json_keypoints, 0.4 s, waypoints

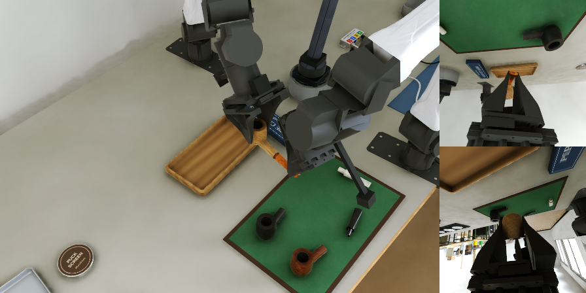R 281 43 110, 16 59 -79, -97 25 0, 36. L 309 152 105, 0 -57 -82, 95 -26 18, 13. Camera 782 394 772, -49 -44 -75, -63 78 -4
{"right": {"points": [261.9, -27.9, 204.7, 308.0, 35.9, 109.8, 253.4, 50.1, 109.7]}, "left": {"points": [308.9, 220.3, 203.9, 325.1, 147.4, 108.5, 293.6, 156.0, 102.4]}}

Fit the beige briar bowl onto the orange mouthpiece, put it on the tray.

{"right": {"points": [262.3, -28.0, 204.6, 306.2, 36.8, 110.0, 256.1, 49.6, 109.8]}, "left": {"points": [304.5, 217.1, 202.1, 321.3, 143.3, 107.9, 294.5, 150.5, 101.8]}}
